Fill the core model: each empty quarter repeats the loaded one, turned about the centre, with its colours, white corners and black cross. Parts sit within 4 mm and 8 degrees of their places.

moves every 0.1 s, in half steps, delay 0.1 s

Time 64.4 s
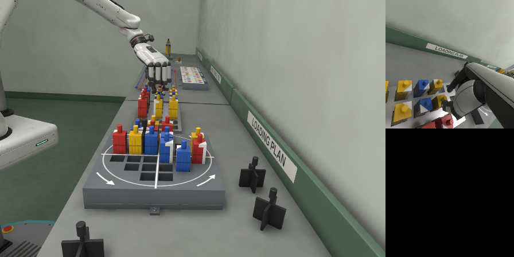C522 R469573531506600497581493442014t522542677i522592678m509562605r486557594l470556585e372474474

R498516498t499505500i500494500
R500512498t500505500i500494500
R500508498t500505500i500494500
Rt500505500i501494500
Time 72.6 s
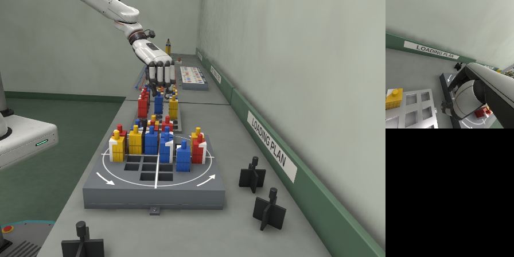C522 R475566500507600497581493442021t521537677i521597678m509561605r486557594l470555584e364465455

R528500603
R526500601
R524506589
R521514574
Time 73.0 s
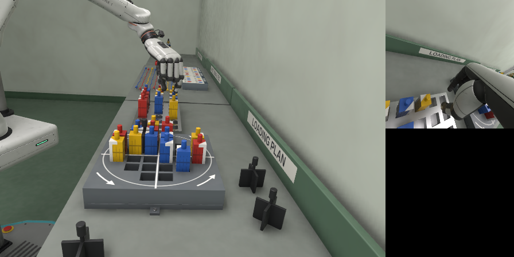C522 R481566520506600496581493442021t521537677i521597678m509561605r486557594l470555584e375473470

R515520550
R507520527
R502510510
hold
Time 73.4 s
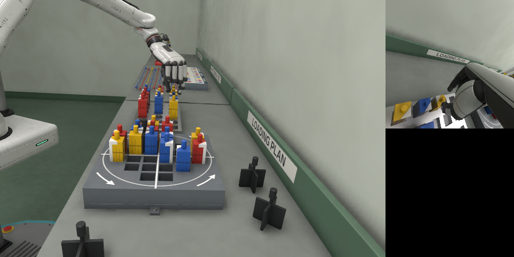C522 R485571532506600496581493442021t521537677i521597678m509561605r486557594l470555584e381480478

hold
R499498496
hold
hold
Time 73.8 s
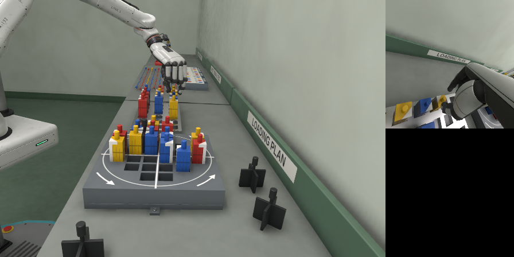C522 R485571533507600497582493443021t521537677i521597678m509561605r486557594l470555584e381480478

R498504498t500505500i500493500
R500512498
R499516496498500500500t500505500i501493500
R499514496t500504500i501493500
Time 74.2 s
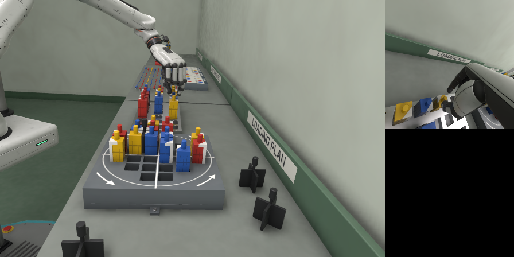C522 R485572532507600497582493443013t522541677i522591679m509561605r486557594l470555584e381480478

R498514498t500504500i501493500
R498514498t499504500i500493500
R498512498t499504500i500493500
R498508498t500505500i501493500
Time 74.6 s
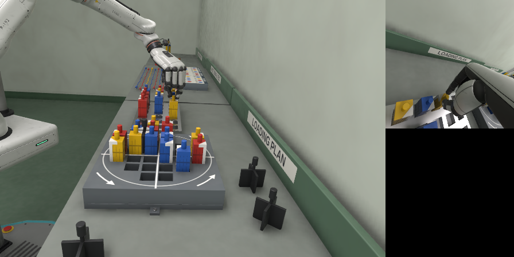C522 R485576532506600496582493443004t521546677i523582679m509561605r486557594l470555584e382481479

Rt500505500i501492499
Rt501503499i501494498
Rt501509497i502489496m500500496r500501497l500500497
Rt502516495i503484494m500499495r500500496l501500496
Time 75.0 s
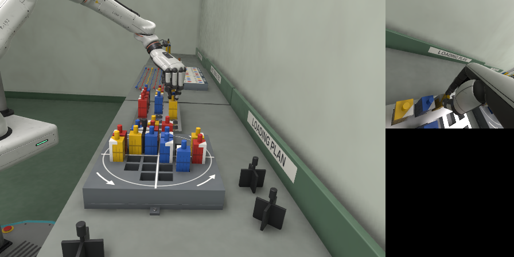C522 R485577532507600496582493443001t521547677i523578679m509561605r486557594l470556584e382481479

Rt502517495i503483494m500500495r500500496l501501496
Rt502518495i503482494m500500495r500500496l501501496
R500496498m500500495r500500496
R500482498i502482493m500500496r500501496l500501497
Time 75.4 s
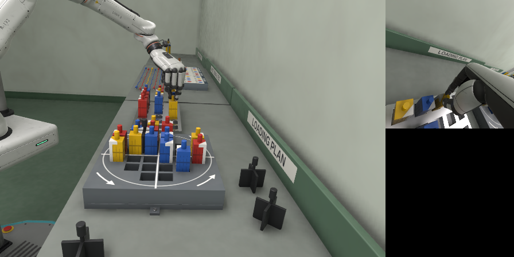C522 R485577532507600496582493443000t521549677i524578679m509561598r486557588l470557579e382481479

R498466498m500500496r500501496l500501497
R498442498t502517495m500500496r500501496l500501497
R499426496m500500496r499501496l500501497
R499414480500492502500
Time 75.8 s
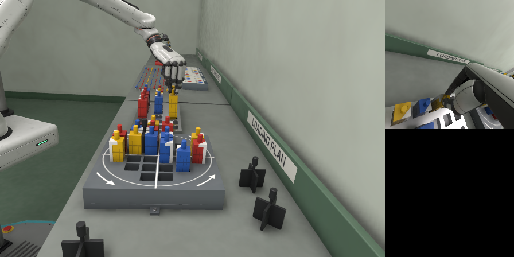C522 R485568532507600496582492443000t521548677i523577679m509561593r486558583l470558575e381480478

R497414458500484502500i503483494m500502498r499502498l500501498
R495420436502476500500
R493434422500468500500
R493448412500464500500m500501499r500502499
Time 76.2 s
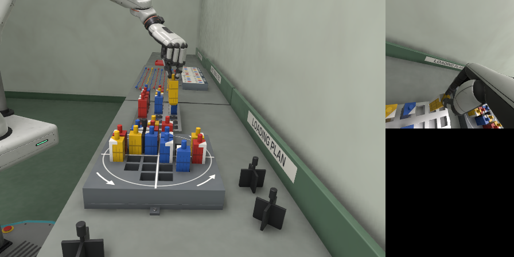C522 R484551522507600498589493455001t521549677i523578679m509563590r486560580l469559573e374472468

R494458408502462500500
R494466406502464500500
R492470406500464500500
R492476404500464500500
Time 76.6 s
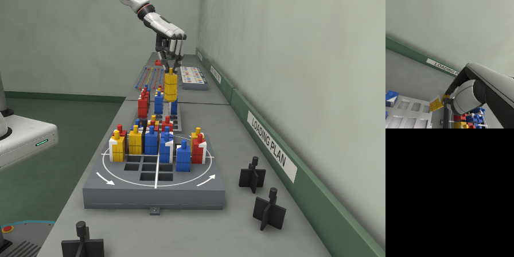C522 R483543502507600500598493482001t521549677i523578679m509564589r486561580l469559572e360463451

R493482404500464500500
R495488410500468500500
R494492416500470500500
R493494422500472500500
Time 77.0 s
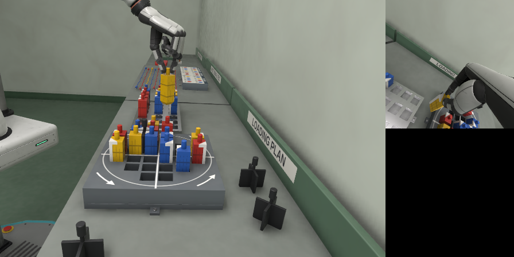C522 R482540482506600501599494509001t521549677i523578679m509564589r486561580l469559572e349461441

R493496424502472500500
R493498424500472500500
R495496424500472500500
R495498424500472502500
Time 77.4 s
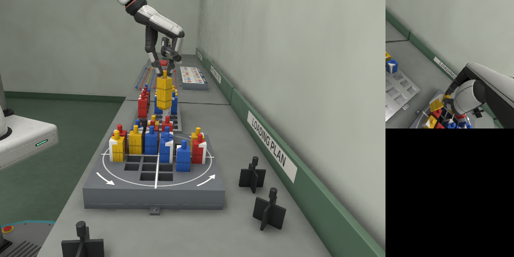C522 R481539465506600503595493530001t521549677i523578679m509564589r486561580l469559572e345461439

R494498418500470500500
R493498412500466500500
R492496408500464500500
R493498404500464502500
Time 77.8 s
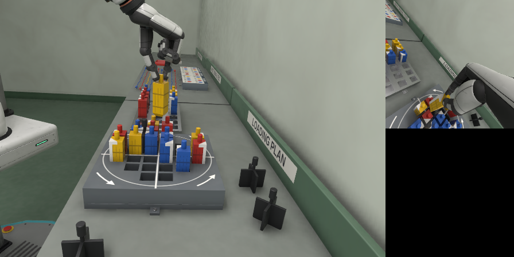C522 R479539447506600504585493552001t521549677i523578679m509564589r486561580l469559572e348461438

R493500402500462502500
R493502402498462502500
R492506404498466502500
R493512414498472502500
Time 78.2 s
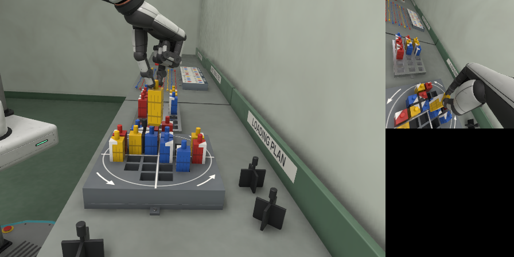C522 R478539426505600506568492573001t521549677i523578679m509564589r486561580l469559572e359463433

R494520428499480504500
R494524454499488504500
R496522476
R496512490
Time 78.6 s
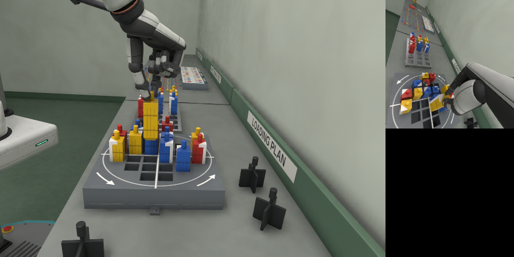C522 R477543413504600507558492581001t521549677i523578679m509564589r486561580l469559572e369466425

hold
hold
Rt503518495
hold
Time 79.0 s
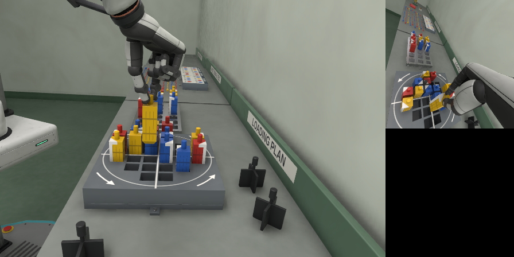C522 R477545412503600506558494581001t521549677i523578679m509564589r486561580l469559572e370466425

hold
R496496503
hold
hold
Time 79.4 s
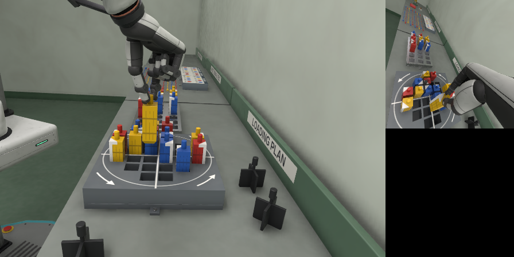C522 R477545412503600506558494581001t521549677i523578679m509564589r486561580l469559572e369466425

hold
R498510498498498498500
R498524498496498499500
R498540498496500501500
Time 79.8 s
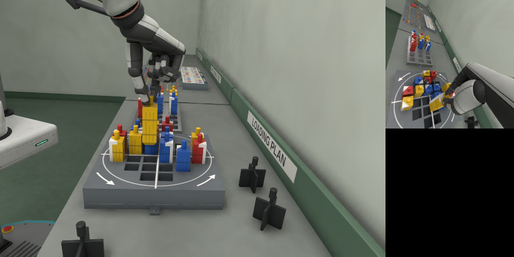C522 R477546412503600505557494582001t521549677i523578679m509564589r486561580l469559572e369466425

R498552498
R496558499
R496558501
R496546501
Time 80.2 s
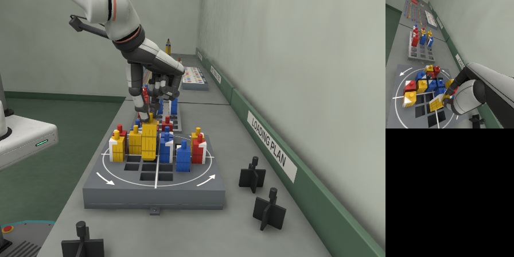C522 R477558412502600503557496582001t521549677i523578679m509564589r486561580l469559572e371467424

R498534500
R498526498
R498526500
R496530501
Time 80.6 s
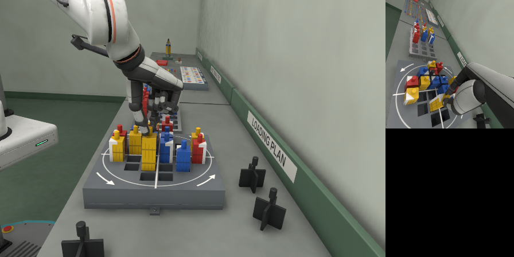C522 R477567411503600503557496582001t521549677i523578679m509564589r486561580l469559572e374468423

R496534501
R498532498
R498524500
R496512501
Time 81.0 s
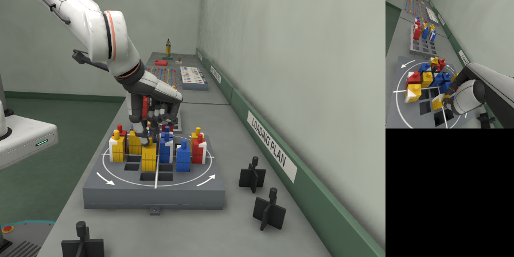C522 R477574412503600503557496582001t521549677i523578679m509564589r486561580l469559572e376469422

R496502501
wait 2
Rt501509497i501491497
R498500500t500499500i500499500
R498498500i500501500
R498496500t500499500i500502500
R498484502t500499500i500502500
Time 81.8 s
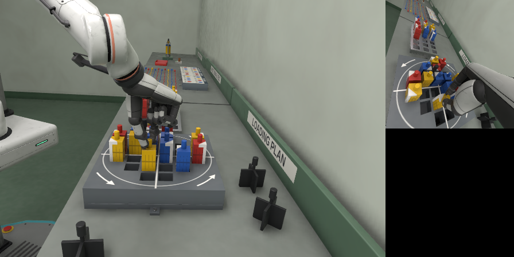C522 R477575412503600503557496582003t521547677i523579679m509564589r486561580l469559572e376469422

R497468509t501498500i500503500
R491456530t501493499i499510499m500497504r500497504l501498504
R485456555500498500500t500489499i498515499m500499505r500498504l500498504
R479468581500494500500i499513500m500499510r500497509l501497505
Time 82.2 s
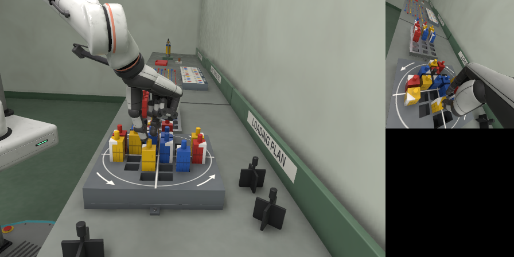C522 R476569415503600503557496582008t522544677i523583679m509563591r486560581l469558573e373468424

R478480595502494500500t500496500i499507500m500501507l501499507
R477490599502494500500t500501501m500500504r500500505
R475494600502492500500m500500503r500500503l501500505
R475498602502492500500t500501500m500500503r500500503l500500503
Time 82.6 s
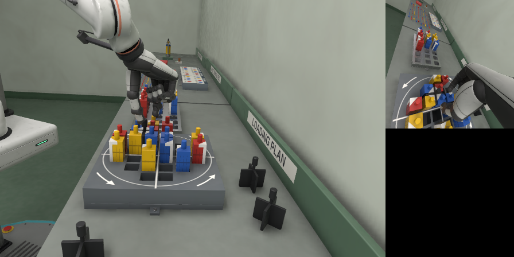C522 R472564434503600503554496584023t521536676i521597678m509563600r486558590l470556582e365464431

R477498601502494500500m499500503
R475498602502494500500m499500503r500500502l500500501
R475498602504492499500m500500503
R477498601504492499500
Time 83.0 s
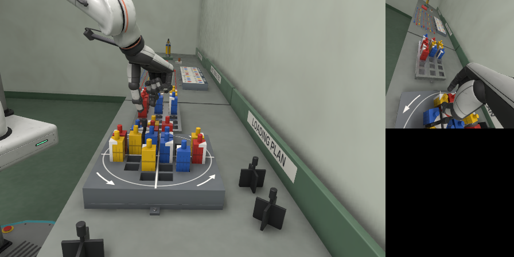C522 R467564457502600503549496587021t521537677i521597678m509562603r486558593l469556585e359463437

R477500601504494499500
R475498602504494499500
R475498600502494500500
R477498599502494500500
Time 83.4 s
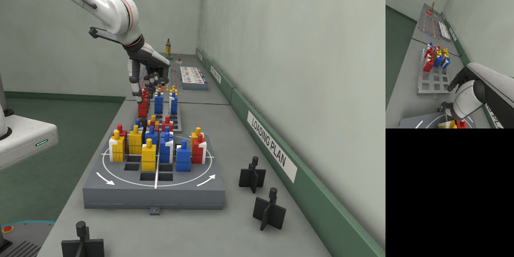C522 R463564480502600505545495589021t521537677i521597678m509562605r486557594l469556585e356462440

R477498599504492499500
R477498601504492499500
R477498601504494499500
R479502599504494499500
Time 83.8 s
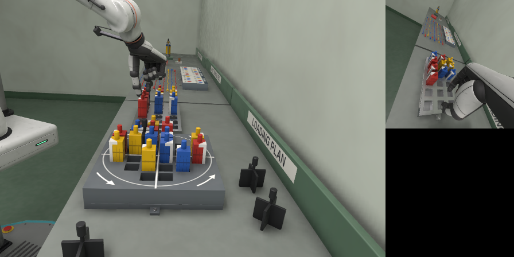C522 R458564502502600505540495592021t521537677i521597678m509562605r486557594l469556585e356462442

R478506597504494499500
R480512587504494499500
R483518568
R491522544504498499500
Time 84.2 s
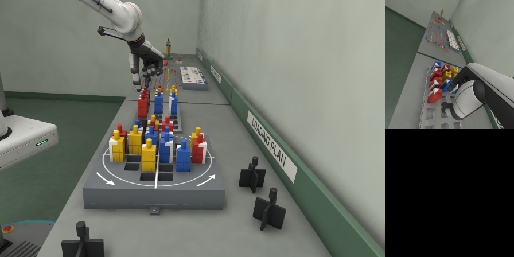C522 R454565521501600505536495593021t521537677i521597678m509562605r486557594l469556585e360463447

R496522525
R499514508
hold
hold
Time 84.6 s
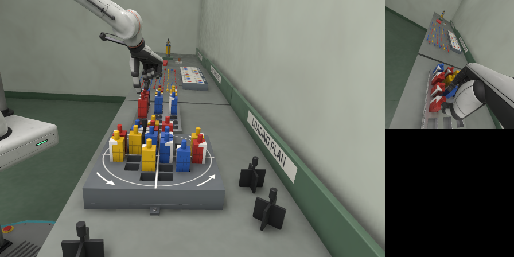C522 R452571531501600506535494594021t521537677i521597678m509562605r486557594l469556585e363464450

hold
hold
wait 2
R499498496
hold
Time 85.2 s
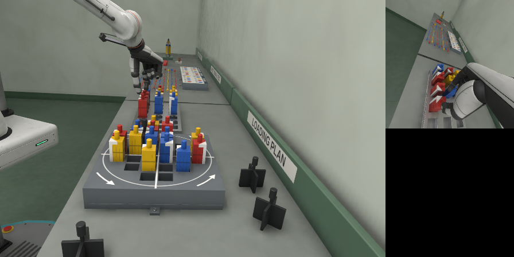C522 R452571530501600507535493594021t521537677i521597678m509562605r486557594l469556585e362464449

hold
hold
R500506498t500505500i500494500
R500512498
R500514498500500498500t500504500i500494500
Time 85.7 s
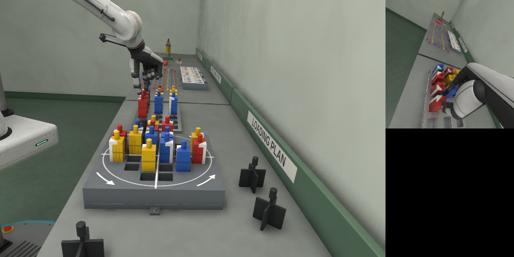C522 R452572530501600507535493594017t521539677i522594678m509562605r486557594l469556585e363464449

R499514496t500504500i500494500
R498516498i501494500
R498516498t500504500i501493500
R498512498t500504500i501494500
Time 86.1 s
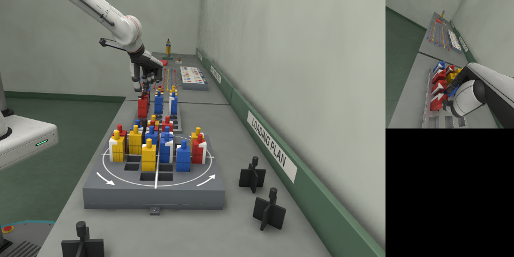C522 R453575530502600507535493594009t522544677i522586679m509562605r486557594l469556585e364464450

R500508498t500504500i501494500
Rt500504500i501494500
R498500498t499504500i500493500
R498498498t500503499i500495498l501500499
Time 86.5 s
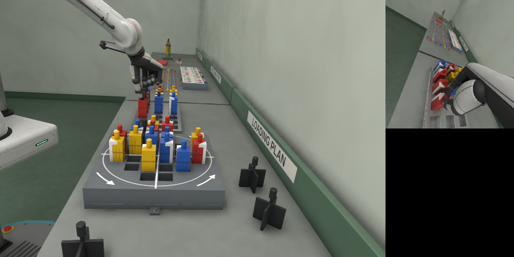C522 R453577530502600507535493594002t522548677i523580679m509562605r486557594l469556585e365465451

Rt501509497i502489495m500500496r500500496l501500497
Rt502516495i503485493l501500496
Rt502517495m500500495r500500496l501501496
R498494498i502484494m500500495r500500496l501501496
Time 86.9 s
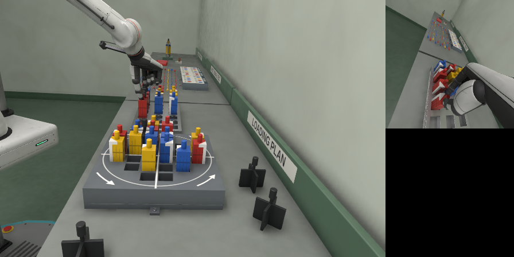C522 R453577530502600507535493594000t521549676i523578678m509562601r486557590l470556581e365465451

R498482498r500500496
R500466498m500500496r500501496l500501497
R500448498m500500496r500501496l500501497
R501432496
